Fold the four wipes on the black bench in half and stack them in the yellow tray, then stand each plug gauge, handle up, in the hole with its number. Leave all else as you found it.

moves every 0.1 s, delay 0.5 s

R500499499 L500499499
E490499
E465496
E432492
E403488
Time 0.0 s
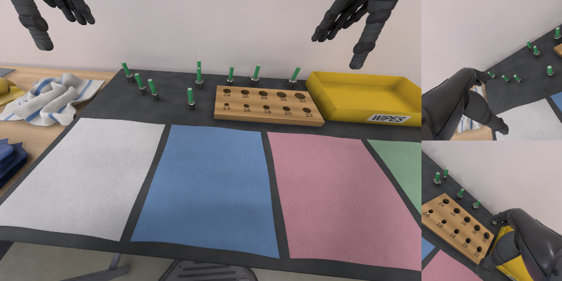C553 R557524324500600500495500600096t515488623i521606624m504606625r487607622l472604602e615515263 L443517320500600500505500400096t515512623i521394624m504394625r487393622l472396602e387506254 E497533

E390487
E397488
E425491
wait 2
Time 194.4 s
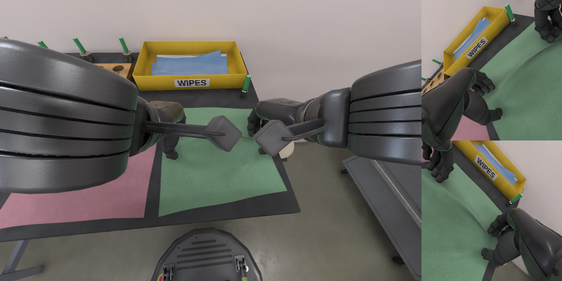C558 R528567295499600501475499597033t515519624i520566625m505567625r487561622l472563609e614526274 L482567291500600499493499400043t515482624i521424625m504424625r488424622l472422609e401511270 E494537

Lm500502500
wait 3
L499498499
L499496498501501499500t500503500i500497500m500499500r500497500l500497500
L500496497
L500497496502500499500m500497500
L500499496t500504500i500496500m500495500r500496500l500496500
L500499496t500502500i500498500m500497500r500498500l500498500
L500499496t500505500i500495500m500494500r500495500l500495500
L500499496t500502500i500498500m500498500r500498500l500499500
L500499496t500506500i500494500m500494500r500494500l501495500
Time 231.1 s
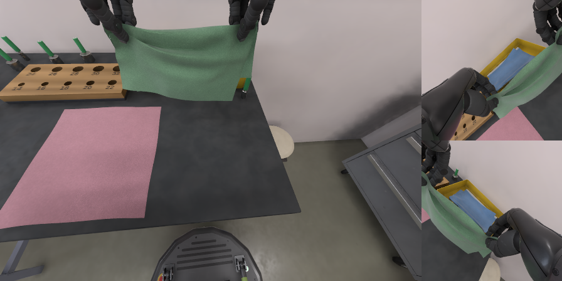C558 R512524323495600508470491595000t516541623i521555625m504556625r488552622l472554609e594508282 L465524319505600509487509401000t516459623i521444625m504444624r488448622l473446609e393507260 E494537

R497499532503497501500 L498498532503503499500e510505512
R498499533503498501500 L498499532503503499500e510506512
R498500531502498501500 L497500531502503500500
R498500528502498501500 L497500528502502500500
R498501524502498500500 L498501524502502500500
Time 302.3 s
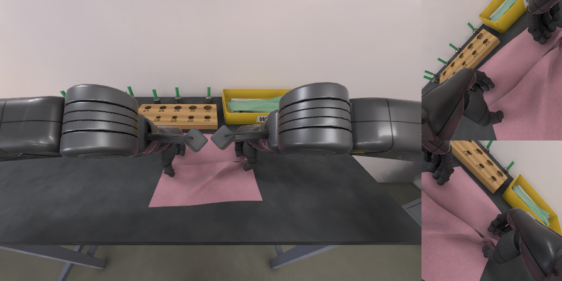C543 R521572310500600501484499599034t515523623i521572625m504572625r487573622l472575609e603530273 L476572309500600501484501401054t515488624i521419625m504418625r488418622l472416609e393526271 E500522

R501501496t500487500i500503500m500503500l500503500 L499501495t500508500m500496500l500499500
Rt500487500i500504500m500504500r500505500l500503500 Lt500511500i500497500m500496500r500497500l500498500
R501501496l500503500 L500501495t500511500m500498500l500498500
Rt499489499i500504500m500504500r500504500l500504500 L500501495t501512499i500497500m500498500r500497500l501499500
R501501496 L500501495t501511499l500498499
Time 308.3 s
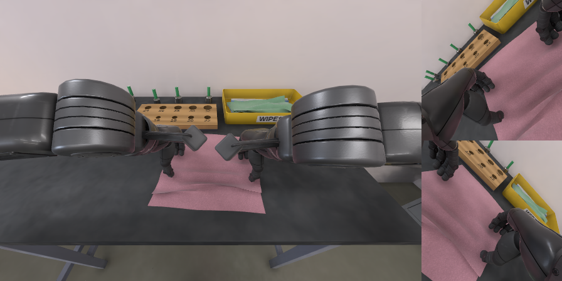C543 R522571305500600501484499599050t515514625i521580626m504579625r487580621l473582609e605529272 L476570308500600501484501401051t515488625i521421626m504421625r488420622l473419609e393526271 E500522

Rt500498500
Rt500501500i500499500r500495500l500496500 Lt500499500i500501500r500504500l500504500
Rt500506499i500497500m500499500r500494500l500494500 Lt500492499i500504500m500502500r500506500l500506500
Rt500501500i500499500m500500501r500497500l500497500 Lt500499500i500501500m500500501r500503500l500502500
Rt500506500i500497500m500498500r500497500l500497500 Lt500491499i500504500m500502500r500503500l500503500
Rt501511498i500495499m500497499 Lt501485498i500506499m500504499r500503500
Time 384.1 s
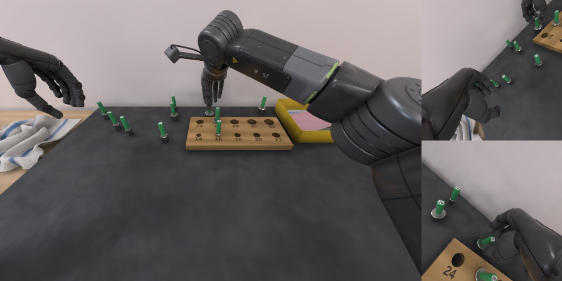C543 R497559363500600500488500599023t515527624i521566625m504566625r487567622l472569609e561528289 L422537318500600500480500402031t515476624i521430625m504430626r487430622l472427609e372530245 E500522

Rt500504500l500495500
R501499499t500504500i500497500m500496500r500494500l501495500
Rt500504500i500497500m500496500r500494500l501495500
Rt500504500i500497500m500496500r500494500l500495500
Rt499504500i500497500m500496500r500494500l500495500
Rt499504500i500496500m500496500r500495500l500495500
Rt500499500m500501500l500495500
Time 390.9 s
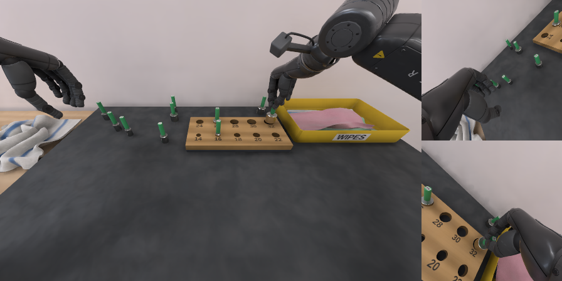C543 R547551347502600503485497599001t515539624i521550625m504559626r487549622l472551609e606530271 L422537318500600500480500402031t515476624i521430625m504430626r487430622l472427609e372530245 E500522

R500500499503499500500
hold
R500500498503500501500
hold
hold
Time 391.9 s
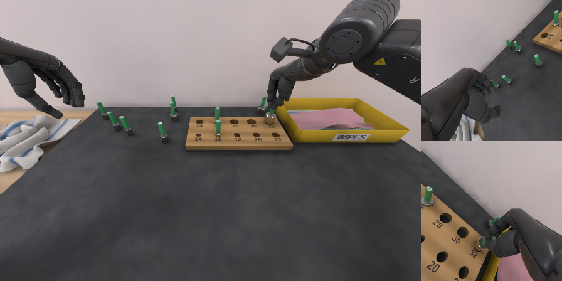C543 R546552347501600507484493599001t515539624i521550625m504559626r487549622l472551609e607531270 L422537318500600500480500402031t515476624i521430625m504430626r487430622l472427609e372530245 E500522

R500500499
R500500499
R500501498
R501501498
R501502499
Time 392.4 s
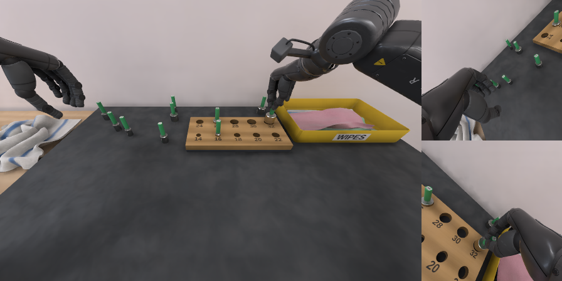C543 R546552347501600507484493599001t515539624i521550625m504559626r487549622l472551609e607531270 L422537318500600500480500402031t515476624i521430625m504430626r487430622l472427609e372530245 E500522

R501502499
hold
hold
hold
R500499499
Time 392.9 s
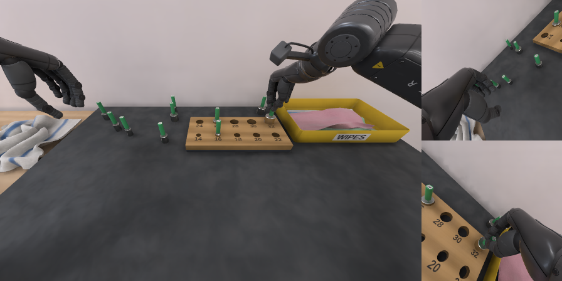C543 R546553347501600507484493599001t515539624i521550625m504559626r487549622l472551609e607531270 L422537318500600500480500402031t515476624i521430625m504430626r487430622l472427609e372530245 E500522

R500500499
R500502499
R501503499
R501503499
R501502499
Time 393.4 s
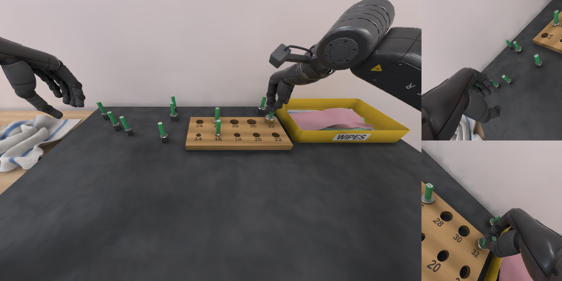C543 R546554347501600507484493599001t515539624i521550625m504559626r487549622l472551609e608532270 L422537318500600500480500402031t515476624i521430625m504430626r487430622l472427609e372530245 E500522

R500502499
hold
R500501499
hold
hold
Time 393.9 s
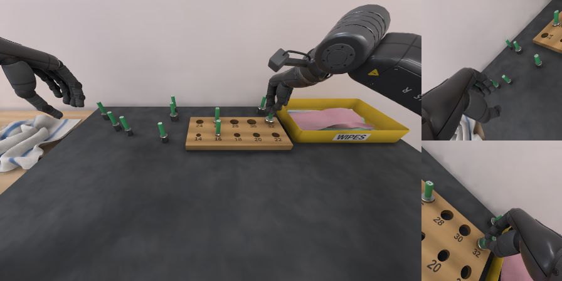C543 R546556347501600507484493599001t515539624i521550625m504559626r487549622l472551609e608533270 L422537318500600500480500402031t515476624i521430625m504430626r487430622l472427609e372530245 E500522

hold
Rt499505499i500499500m500495498
Rt500499500i500499500m500499500
Ri500501500m500501500r500501500l500501500
R501500499t500499500i500502500m500502500r500502500l500502500
Rt500498500i500504500m500502500r500503500l500503500
Rt500497500i500504500m500503500r500504500l500504500
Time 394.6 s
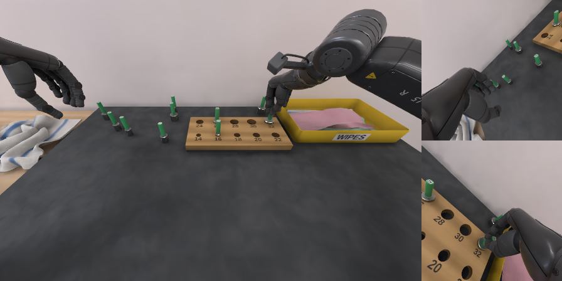C543 R546557347501600507484493599001t515539624i521550625m504559626r487549622l472551609e608533270 L422537318500600500480500402031t515476624i521430625m504430626r487430622l472427609e372530245 E500522

Rt500491500i500516501m500507499r500511500l500510500
Ri500516500r500515500l500514500
Ri500510500m501502500r500511500l500511500
Ri500502500r500506500l500506500
R500497499i500499500
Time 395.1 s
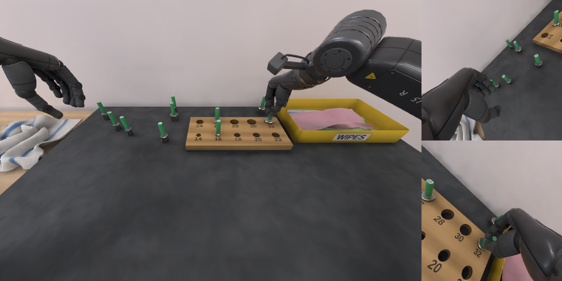C543 R546557347501600507484493599007t515535624i521553625m503562626r487552622l472554609e608533270 L422537318500600500480500402031t515476624i521430625m504430626r487430622l472427609e372530245 E500522

R500496499
R500492499
R500488499
R500484499
R500483499
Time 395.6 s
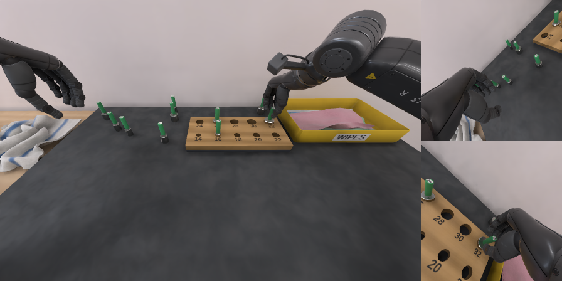C543 R546557347501600507484493599024t515528624i521567625m504566626r487567622l472568609e608533270 L422537318500600500480500402031t515476624i521430625m504430626r487430622l472427609e372530245 E500522

R501485499
R501488498
R501491499
hold
hold
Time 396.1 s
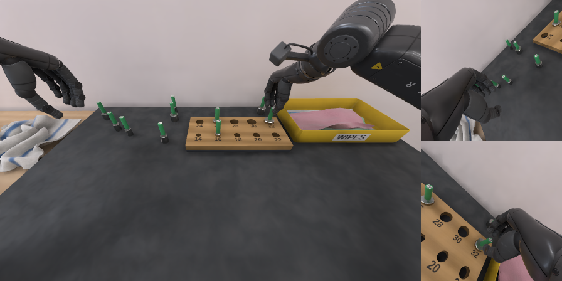C543 R546552347501600507484493599024t515527624i521567625m504566626r487567622l472568609e607532270 L422537318500600500480500402031t515476624i521430625m504430626r487430622l472427609e372530245 E500522

hold
R501499505500501500500r500499500
R501499512499502500500i500499500
R501500522498503501500
R501500529497503501500
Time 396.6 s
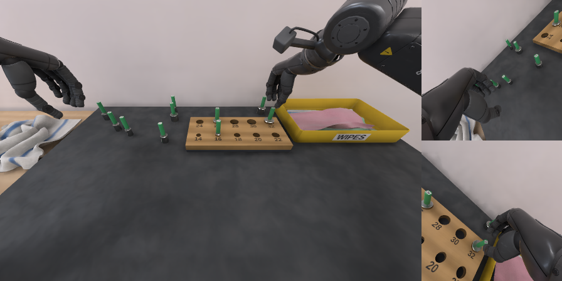C543 R546548347501600507484493599024t515527624i521567625m504566626r487567622l472568609e606529271 L422537318500600500480500402031t515476624i521430625m504430626r487430622l472427609e372530245 E500522

R502500533497503501500
R502500534498503500500
R502500532498503500500
R502501531498503500500
R502503522
R501506513500501500500
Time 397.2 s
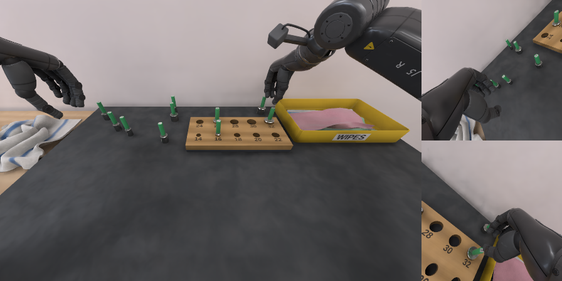C543 R547549355500600505488495599024t515527624i521566625m504566626r487566622l472568609e601529274 L422537318500600500480500402031t515476624i521430625m504430626r487430622l472427609e372530245 E500522

R501507506
R501508504
R501508502
R501509501
R501508500
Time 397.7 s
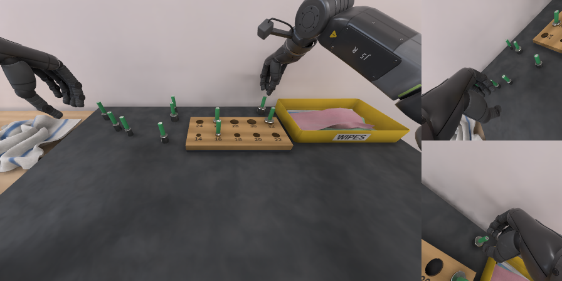C543 R547550370500600500492500600023t515527624i521566625m504566626r487566622l472568609e588528282 L422537318500600500480500402031t515476624i521430625m504430626r487430622l472427609e372530245 E500522

R501509499
R501508498
R501508498
R501507499
R501505499
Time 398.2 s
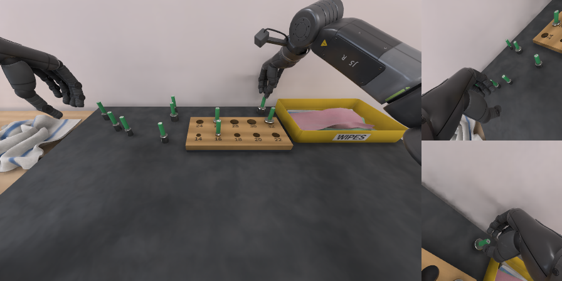C543 R547554372500600500492500600023t515527624i521566625m504566626r487566622l472568609e587530283 L422537318500600500480500402031t515476624i521430625m504430626r487430622l472427609e372530245 E500522

R501502499
hold
hold
R501499498
R502499498t500502500i500498500m500497499r500497500l500497500
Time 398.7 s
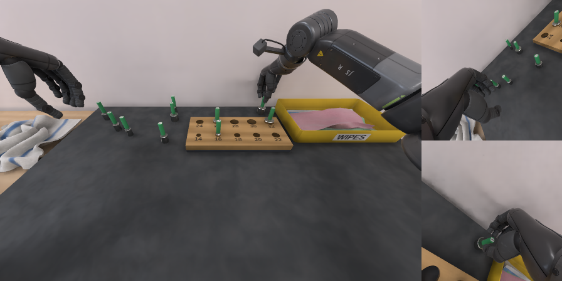C543 R548559372500600500492500600023t515527624i521566625m504566626r487566622l472568609e589533283 L422537318500600500480500402031t515476624i521430625m504430626r487430622l472427609e372530245 E500522

Rt500504500i500496500m500494499r500494500l501495500
R502499499t500504500i500496500m500495500l501495500
Rt500504500i500495500m500496500r500494500l500495500
Rt500504500i500495500m500496500r500494500l500495500
Ri500495500m500495500r500494500l500495500
Rt500504500i500495500m500496500r500494500l500495500
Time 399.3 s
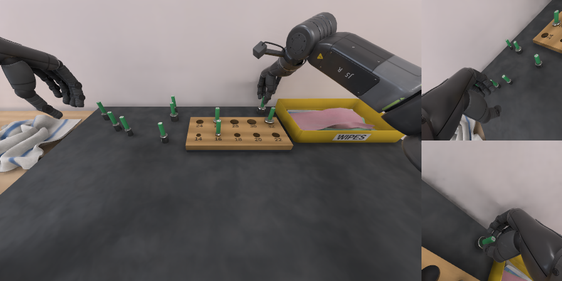C543 R548559372500600500492500600021t515528624i521564625m504564625r487564622l472567609e589533282 L422537318500600500480500402031t515476624i521430625m504430626r487430622l472427609e372530245 E500522

Rt500504500i500495500m499500500r500495500l500495500
Rt500501500i500497500m500499500l500495500
Rt500504499i500498499m500498499
Rt501507498i499496498m500496499
Rt501508497
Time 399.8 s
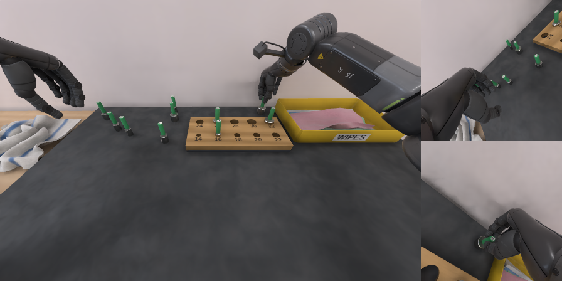C543 R548559372500600500492500600008t515534624i521557626m504557626r487554622l472558609e590533282 L422537318500600500480500402031t515476624i521430625m504430626r487430622l472427609e372530245 E500522

Rt501508498i499495499m500496499r500499500l500499500
hold
Ri500495498m501496498l500499500
hold
hold
